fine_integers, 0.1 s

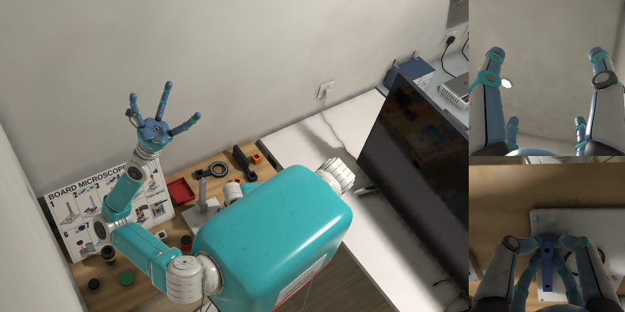R 282 -110 796, -1 -1 -100, 81 59 -1, 21, tips 0 -17 123, 17 0 123, 0 18 122, -17 0 122. L 258 170 1654, -15 -28 95, 62 72 31, 126, tips 0 73 123, 73 0 123, 0 -73 123, -73 0 123. Base. Camera -352 557 2414, 43 -44 -79, -64 -77 8
28206,-11048,79565,-14253,-27912,203,2122,0,-1688,12289,1701,0,12293,0,1774,12211,-1655,0,12233,25826,16985,165441,3247,-519,-6987,12610,0,7272,12312,7280,0,12308,0,-7280,12309,-7280,0,12308,0,0,0

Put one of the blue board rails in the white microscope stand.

28282,-11048,79106,-14247,-27917,199,631,0,-544,11750,0,0,11472,0,376,11514,-179,0,11456,25847,16982,165431,3247,-520,-6986,12610,0,7274,12311,7282,0,12307,0,-7282,12307,-7282,0,12307,-21,0,0
